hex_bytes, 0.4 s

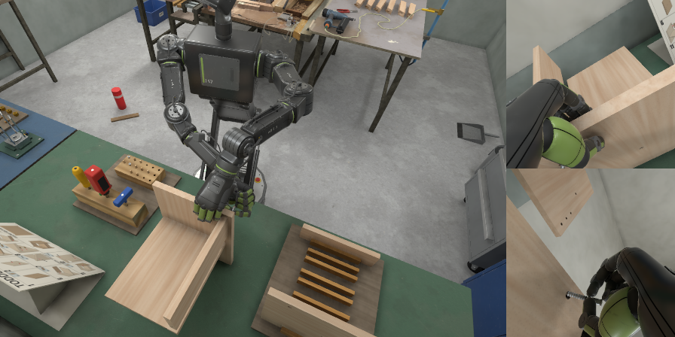R -20 706 417, -33 -50 -80, 92 2 -39, 0, tips 18 37 106, 19 54 108, 7 44 68, -10 42 60, -21 40 54. L -100 691 414, -18 98 1, 40 6 92, 11, tips 16 -32 123, 20 -58 125, 3 -58 124, -13 -59 121, -27 -58 110. Base. Camera 1778, 4 77 64, 100 -6 0

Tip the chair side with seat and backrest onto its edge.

8667F87C07C1805823FFF800800800800800800800800800800800800800800800800800800800800800FF3800800800800800800800800800800800800800800800800800800
